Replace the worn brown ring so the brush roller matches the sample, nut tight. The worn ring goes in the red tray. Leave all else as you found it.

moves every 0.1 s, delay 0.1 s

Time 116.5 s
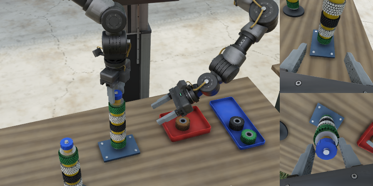C540 R480717502500600500533500594047e431614517 L513745509415549482480500598074e609671558

R500499500501444500500e499502499
R500499500500443500500
R499501500500444499500e497503499
R500500500500444500500e500500500
R500500500500444500500
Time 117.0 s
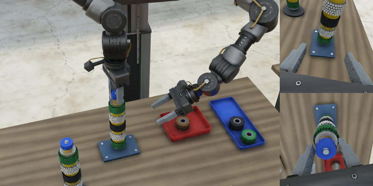C540 R480718502500600500447500585047e431614517 L513744509415549482480500598074e608671558

R500500500500444500500
R500500500500448500500
R500499500500467500500
R500499501500487500500
hold
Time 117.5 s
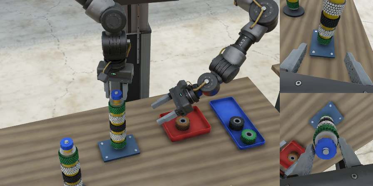C540 R480717502500600500401500513047e432611518 L513745509415549482480500598074e608671558

R500500500500500500460
R500500500500500500460
R500500500500500500460
hold
hold
hold
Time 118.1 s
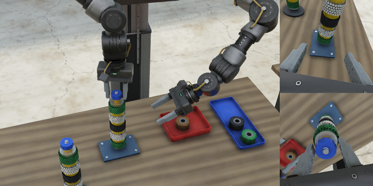C540 R480717502500600500401500511036e432611518 L513745509415549482480500598074e609671558

R499500500500500500464
hold
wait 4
R499500500500522500500
R499500500500545500500
R499500500500556500500
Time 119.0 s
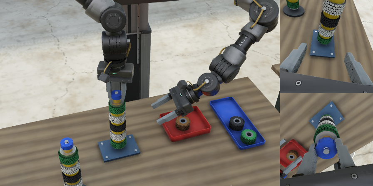C540 R480717502500600500405500531035e431613518 L513745509415549482480500598074e609671558

R499500500500555500500e496508498
R499500500500556500500
R499500500500556500500
R499500501500556500500
R499500501500556500500
